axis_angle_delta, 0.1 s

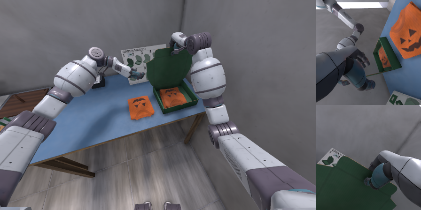R 912 -94 1149, 54 18 -82, 78 27 57, 0, tips 22 44 153, 29 64 153, 6 64 154. L 828 141 1036, 61 -62 -49, 72 69 2, 61, tips 22 -17 153, 30 -99 154, 6 -99 154. Base. Head 0 50. Camera 184 0 1456, 64 0 -77, 0 -100 0

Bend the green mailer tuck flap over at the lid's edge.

right position: -0.1 -0.1 0.0; rotation: 0.57 -0.81 -0.16 0.2; thumb: 0.2 1.7 -0.6; index: 0.1 -0.8 -0.4; middle: 0.0 -0.6 -0.3
left position: 0.0 0.0 0.0; gripper: 6.2; thumb: 0.0 0.0 0.0; index: 0.0 0.0 0.0
base: 0.0 0.0 0.0
